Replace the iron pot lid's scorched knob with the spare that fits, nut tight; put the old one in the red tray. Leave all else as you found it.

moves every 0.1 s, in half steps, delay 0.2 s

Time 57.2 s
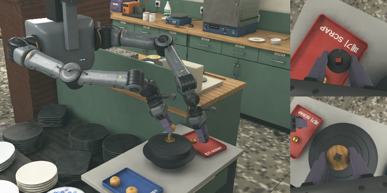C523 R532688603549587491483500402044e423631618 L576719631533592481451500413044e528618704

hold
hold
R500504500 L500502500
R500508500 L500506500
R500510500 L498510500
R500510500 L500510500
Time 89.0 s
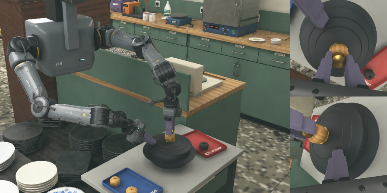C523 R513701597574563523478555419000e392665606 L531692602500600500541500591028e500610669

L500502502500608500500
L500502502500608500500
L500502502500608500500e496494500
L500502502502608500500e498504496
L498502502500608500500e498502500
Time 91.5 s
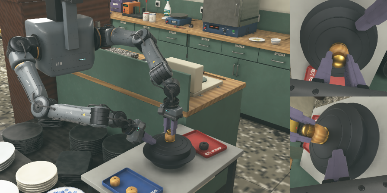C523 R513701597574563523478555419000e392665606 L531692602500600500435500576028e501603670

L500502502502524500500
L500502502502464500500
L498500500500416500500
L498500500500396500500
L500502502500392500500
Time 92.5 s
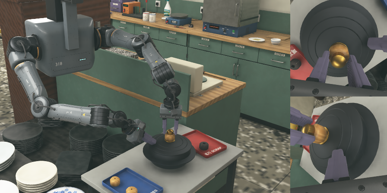C523 R513701597574563523478555419000e392665606 L531693602500600500400500503039e501609669

L500500502500392498500e502504500
L500500502500392498500e500502502
L500502500500392500500e498498498
L500502500500392500500e498498498
L498500500500392500500e500498500
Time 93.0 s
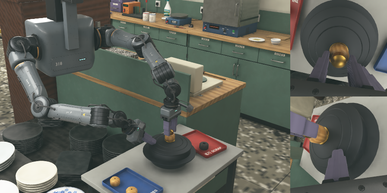C523 R513701597574563523478555419000e392665606 L531693602500600500447500416039e501609669

L498500502500392498500e502500502
L500500502500392498500e500502502
L500502502500392500500e498502500
L500502500500392500500e496498498
L498500500500392500500
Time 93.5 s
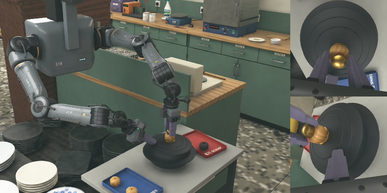C523 R513701597574563523478555419000e392665606 L531693602500600500545500411039e501609669

L498500502500392500500e502500502
L500502502500392500500e502498502
L500500502500392498500e500500502
L498500500500392498500e500502500
L498502500500392500500e498498500
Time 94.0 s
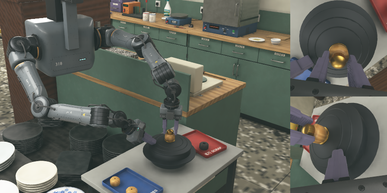C523 R513701597574563523478555419000e392665606 L531693602500600500600500492039e500609669

L500502502500392500500e500498500
L500500502500392500500
L500500502500392500500
L498502500500398500461e491516493
L500502502500432498500
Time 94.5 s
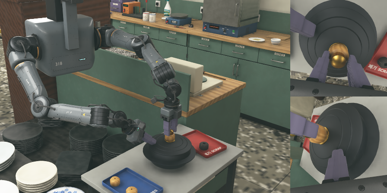C523 R513701597574563523478555419000e392665606 L531693602500600500558500582039e500610668

L500502502500470498500
L498500502500490500500
hold
hold
hold
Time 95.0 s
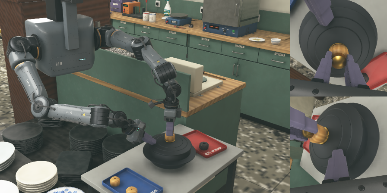C523 R513701597574563523478555419000e392665606 L531693602500600500518500598029e499612668

hold
L500500502500520502500
L500500502500544502500
L500500502500570500500
L500500502500590500500
L500500502500600500500
L500500500500602500500e507474508
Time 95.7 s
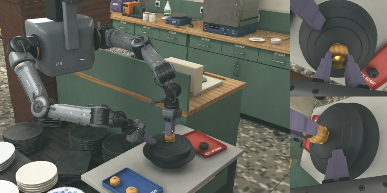C523 R513701597574563523478555419000e392665606 L531693602500600500547500588029e500611668

L500500500500600500500
L500500502502602502500
L500500502502602502500
L500500502500600500500e500498502
L498500500500600500500
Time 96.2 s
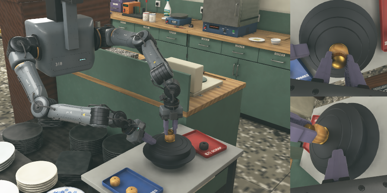C523 R513701597574563522478555419000e392665606 L531693602500600500599500512029e501605670

L498500500500602500500e498500500
L498500500500602502500e498504498
L498500502500602502500e498504500
L498500502500602502500e498504500
L498500502502598502500
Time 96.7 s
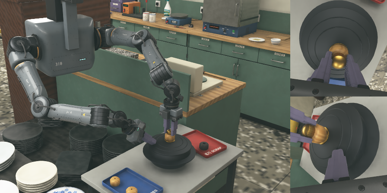C523 R513701597574563523478555419000e392665606 L531693602500600500566500425029e501604670

L498500502502586502500e500496498
L498500502502572500500e500502498
L498500502502566500500e498506496
L500500502500568502500
L502500502500566502500e500500500
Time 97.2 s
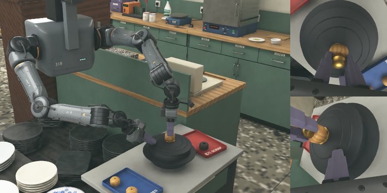C523 R513701597574563523478555419000e392665606 L531693602500600500487500401029e501604670

L500500500500566500500
L498500502502568500500e498502496
L498500502502570500500
L498500502500570500500e502500502
L500500502500568500500
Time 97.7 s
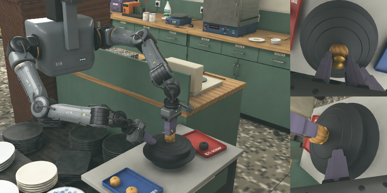C523 R513701597574563523478555419000e392665606 L531693602500600500433500426030e501604670

L500500502500568500500e498502500
L500500502502566500500
L500500500500566500500e500498500
L500502500500564500500
R498516502 L500502500500540500500e500500500
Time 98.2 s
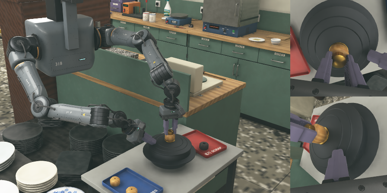C523 R513701597574563523478555419000e392664606 L531693603500600501402500480029e501604670

hold
L498500502500506500500
hold
hold
L498500502500518500500
